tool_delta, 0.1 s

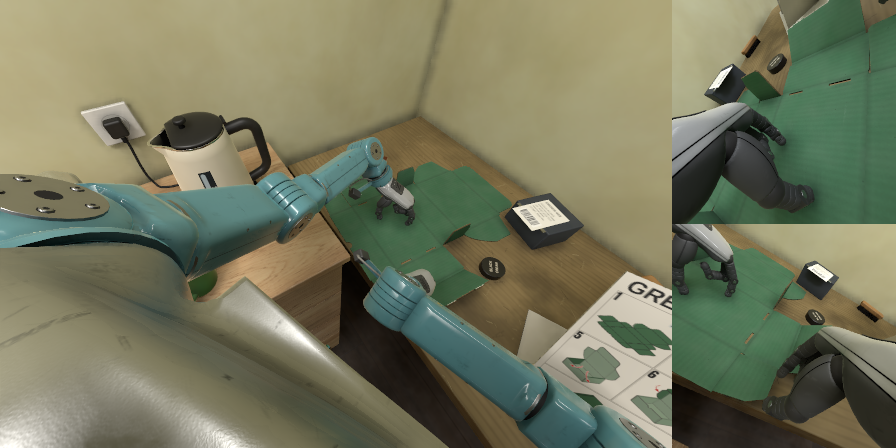R 141 560 232, -16 97 18, 92 8 39, 17, tips 15 24 125, 17 70 126, 7 44 74. L 166 601 468, 1 100 2, -96 1 29, 42, tips 17 -8 124, 16 -87 125, 6 -43 74. Base. Head 38 53. Camera 618, 0 80 60, 100 0 0

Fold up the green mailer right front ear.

R479504520500520499499t500500500i499499499m500500500 L506501513498501500497t502497501i500500501m500500500 B500500500 E500500
